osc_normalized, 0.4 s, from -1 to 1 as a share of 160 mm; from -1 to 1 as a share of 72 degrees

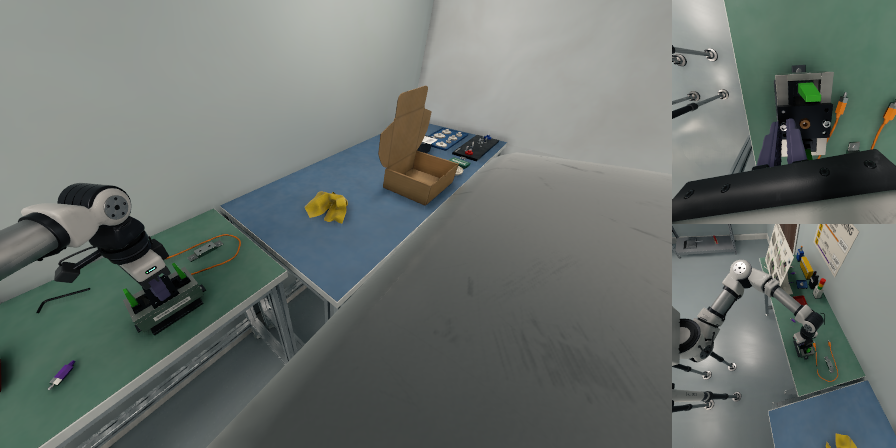R 715 -66 90, 0 0 -100, 99 13 0, 9. Base. Camera 225 -65 539, 50 -59 -64, -76 -65 0

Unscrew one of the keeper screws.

[0.001, 0.000, -0.002, 0.000, 0.000, 0.000, 0.57, 0.000, 0.000, 0.000]
